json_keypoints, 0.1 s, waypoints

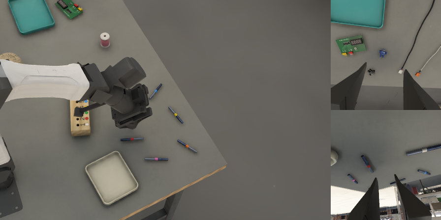R 423 -287 46, 54 -14 -83, 24 97 -1, 34. L 398 297 121, -2 2 -100, 5 100 2, 75. Camera 208 -768 1068, 27 41 -87, 91 -40 9
{"right": {"points": [359.1, -269.9, 146.3, 417.0, -313.0, 46.6, 429.8, -260.2, 46.1]}, "left": {"points": [400.0, 295.6, 241.2, 400.3, 344.9, 122.0, 395.9, 250.0, 120.5]}}

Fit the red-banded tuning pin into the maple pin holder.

{"right": {"points": [353.1, -277.1, 147.6, 407.9, -322.7, 47.0, 422.8, -268.2, 46.3]}}
